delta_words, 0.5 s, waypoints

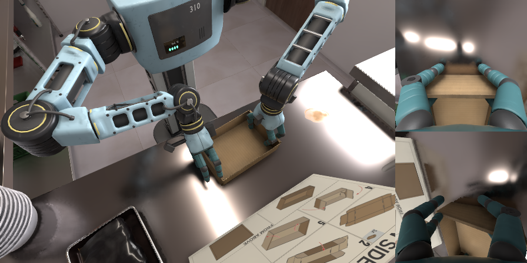R -11 577 216, 24 84 -49, -34 55 76, 58, tips 19 -37 131, 19 37 131, -19 38 131, -19 -44 131. L 171 600 344, 3 100 2, 53 0 -85, 59, tips 19 37 131, 19 -38 131, -19 -37 131, -19 38 131. Base. Camera 617, -6 86 50, 100 7 0

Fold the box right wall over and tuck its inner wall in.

R right 4 up 7 away 5 tipnear 2 close 1t500500500i500500500m500499500r500530497 L right 2 down 16 tipaway 1 tipright 1 open 1t500501500i500499500m500497501r500497501 B500500500
